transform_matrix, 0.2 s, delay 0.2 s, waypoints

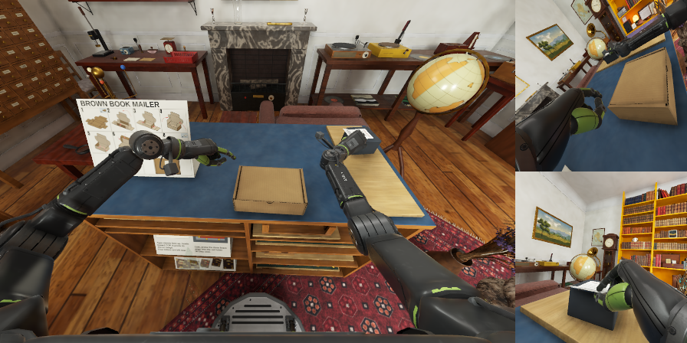R 735 -420 934, 76 -43 -49, 6 -71 71, 0, tips 16 43 123, 16 58 125, 6 44 72, -10 40 65, -22 39 58. L 525 140 966, 17 -26 -95, -54 79 -31, 0, tips 32 -78 95, 28 -109 122, 5 -40 64, -10 -38 59, -22 -37 55. Base. Head 0 47. Camera 103 1 1391, 68 0 -73, 0 -100 0
right matrix: 0.652 0.060 0.756 0.735 0.563 -0.706 -0.430 -0.420 0.507 0.706 -0.494 0.934; gripper: 0.000; thumb: 0.016 0.043 0.123; index: 0.016 0.058 0.125; middle: 0.006 0.044 0.072; ring: -0.010 0.040 0.065; little: -0.022 0.039 0.058
left matrix: -0.827 -0.536 0.170 0.525 -0.562 0.786 -0.257 0.140 0.004 -0.308 -0.951 0.966; gripper: 0.000; thumb: 0.032 -0.078 0.095; index: 0.028 -0.109 0.122; middle: 0.005 -0.040 0.064; ring: -0.010 -0.038 0.059; little: -0.022 -0.037 0.055
base: 0.000 0.000 0.000
head: 0.000 0.819

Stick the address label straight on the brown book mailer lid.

right matrix: 0.660 0.051 0.750 0.735 0.558 -0.702 -0.443 -0.419 0.503 0.711 -0.492 0.932; thumb: 0.016 0.049 0.121; index: 0.018 0.046 0.121; middle: 0.006 0.043 0.069; ring: -0.010 0.040 0.062; little: -0.020 0.040 0.054
left thumb: 0.033 -0.078 0.094; little: -0.022 -0.037 0.054
